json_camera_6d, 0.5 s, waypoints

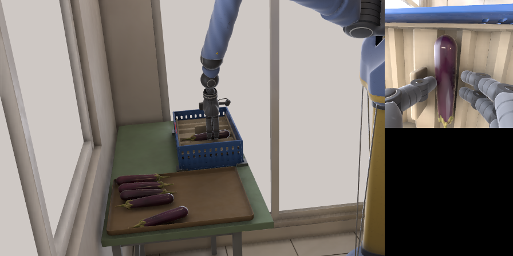R 85 17 2077, 5 82 57, 9 56 -82, 39, tips 0 -32 177, 15 30 179, -15 29 178. Base. Camera 1765, -7 -92 -38
{"arm": {"position": [0.085, 0.017, 2.077], "rotation": [0.995, -0.093, 0.043, 0.088, 0.562, -0.822], "gripper": 0.039, "thumb": [0.000, -0.032, 0.177], "index": [0.015, 0.030, 0.179], "middle": [-0.015, 0.029, 0.178]}, "base": [0.000, 0.000, 0.000]}

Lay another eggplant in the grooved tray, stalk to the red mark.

{"arm": {"position": [0.081, -0.005, 2.063], "rotation": [0.995, -0.087, 0.046, 0.086, 0.556, -0.827], "gripper": 0.041, "thumb": [0.000, -0.033, 0.177], "index": [0.015, 0.032, 0.179], "middle": [-0.015, 0.030, 0.178]}, "base": [0.000, 0.000, 0.000]}
